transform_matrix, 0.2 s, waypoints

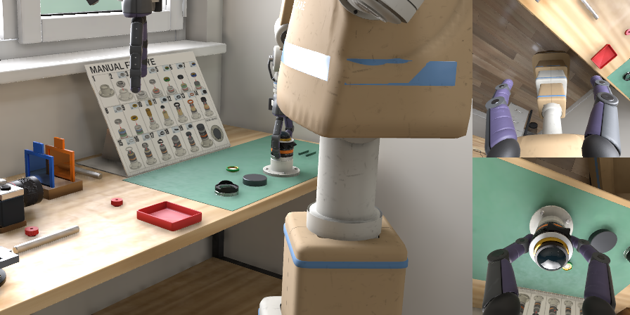R 30 -674 59, 0 0 -100, 42 91 0, 52, tips 0 -35 146, 0 34 146. L 347 -13 351, 0 0 -100, 0 -100 0, 126, tips 0 75 146, 0 -74 147. Base. Camera 260 1179 546, -6 -96 -26, -100 5 3
right matrix: -0.906 0.424 0.004 0.030 0.424 0.906 -0.004 -0.674 -0.006 -0.002 -1.000 0.059; gripper: 0.052; thumb: 0.000 -0.035 0.146; index: 0.000 0.034 0.146
left matrix: 1.000 0.000 -0.001 0.347 0.000 -1.000 0.001 -0.013 -0.001 -0.001 -1.000 0.351; gripper: 0.126; thumb: 0.000 0.075 0.146; index: 0.000 -0.074 0.147
base: 0.000 0.000 0.000

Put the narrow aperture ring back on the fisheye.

right matrix: -0.901 0.433 0.005 0.030 0.433 0.901 0.005 -0.674 -0.002 0.007 -1.000 0.083; gripper: 0.062; thumb: 0.000 -0.041 0.146; index: 0.000 0.040 0.147
left matrix: 1.000 0.000 0.000 0.347 0.000 -1.000 0.000 -0.013 0.000 0.000 -1.000 0.352
base: 0.001 0.000 0.001
